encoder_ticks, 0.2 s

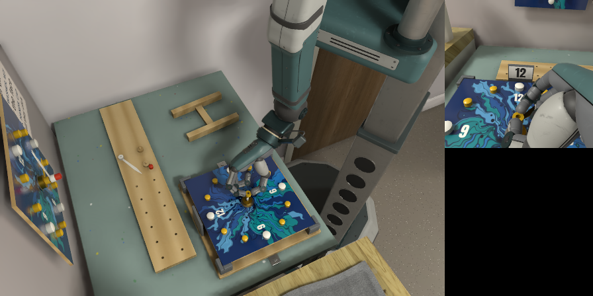R joints -83 71 120 -64 51, 86 480 69, -41 46 -79, 72 69 3, 2, tips 18 34 106, 18 59 108, 6 44 67. Torso joints 868. Base. Camera -119 861 840, 35 -48 -80, -81 -59 -1
1108,2858,3416,1323,2632,2,18,34,106,18,59,108,6,44,67,868,0,0,2048

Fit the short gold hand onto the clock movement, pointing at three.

1108,2882,3396,1319,2633,0,18,35,105,19,58,106,6,44,67,868,0,0,2048
